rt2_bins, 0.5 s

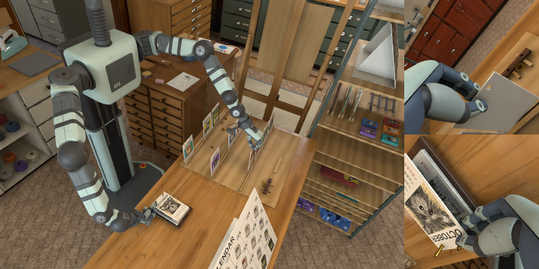R 474 -239 52, -7 99 -13, 4 -13 -99, 0, tips 13 33 105, 21 47 105, 5 46 106, -8 29 53. L 696 215 161, 10 1 -99, -99 -9 -10, 0, tips 13 -33 104, 19 -44 104, 7 -42 105, -9 -35 48. Base. Camera 915 -620 1048, -37 61 -71, 83 55 4

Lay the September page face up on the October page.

0 130 124 132 128 128 128 204 128 121 128 127 136 128 128 133 128 128 131 130 113 127 203 128 128 128 255 128 128 128 128 128 128 128 127 128 128 127 127 128 128 128
